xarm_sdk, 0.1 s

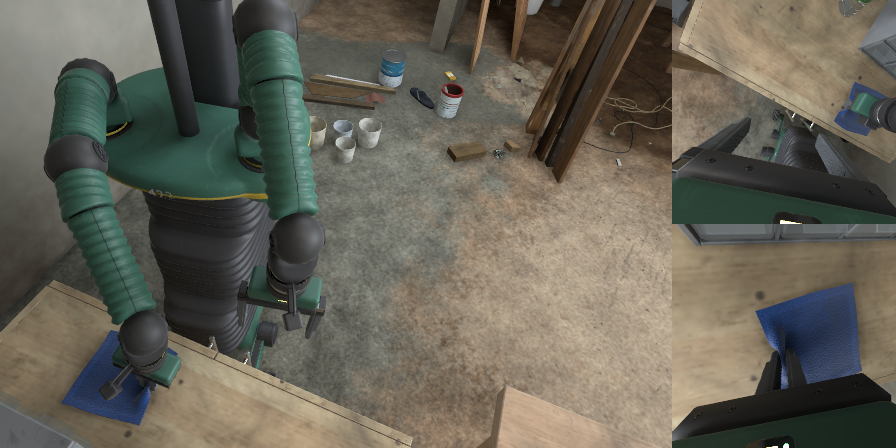R 540 80 865, -2 -22 -98, -11 -97 22, 11. L 457 328 1062, 1 -14 -99, 9 -99 14, 110. Base. Camera 824 449 1807, -64 -6 -77, -18 98 7
right.set_servo_cartesian([540.2, 79.7, 865.5, 167.3, -0.2, -6.6])
right.set_gripper_position(87)
left.set_servo_cartesian([456.8, 328.3, 1062.5, 172.0, 0.2, 4.9])
left.set_gripper_position(850)
base.move(0.0, 0.0, 0.0)

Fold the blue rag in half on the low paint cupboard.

right.set_servo_cartesian([539.5, 79.6, 865.8, 167.3, -0.2, -6.6])
right.set_gripper_position(40)
left.set_servo_cartesian([456.8, 328.3, 1062.2, 172.0, 0.2, 4.9])
